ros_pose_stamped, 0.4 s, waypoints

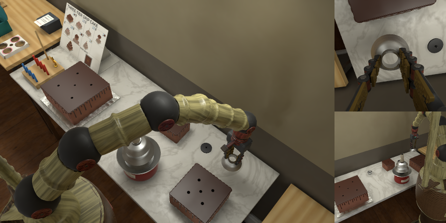R 739 -183 191, 1 0 -100, 0 100 0, 37. Base. Camera 145 -493 1356, 36 48 -80, 78 -62 -2
pose: {position: {x: 0.7391, y: -0.1827, z: 0.1907}, orientation: {x: 0.000, y: 1.000, z: 0.000, w: 0.006}}
gripper: {position: 0.0373}
base: {forward: 0.0000, left: 0.0000, turn_left: 0.000}

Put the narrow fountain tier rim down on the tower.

pose: {position: {x: 0.6669, y: -0.1061, z: 0.2934}, orientation: {x: 0.000, y: 1.000, z: 0.002, w: 0.001}}
gripper: {position: 0.0275}
base: {forward: 0.0001, left: -0.0002, turn_left: 0.000}
